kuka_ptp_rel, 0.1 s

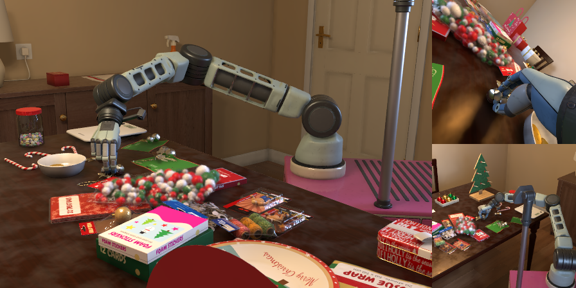R joints 3 68 78 80 -38 40 -39, 818 472 22, -3 19 -98, -14 97 19, 23, tips 13 21 104, 20 57 105, 5 56 105, -8 34 56, -18 33 50. Camera 441 1573 387, 10 -96 -26, -99 -11 1

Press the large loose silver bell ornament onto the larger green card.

GRIP(17.4)
SET_thumb({thumb_x 0.0, thumb_y -1.5, thumb_z 0.1})
SET_middle({middle_x 0.5, middle_y 1.0, middle_z 0.1})
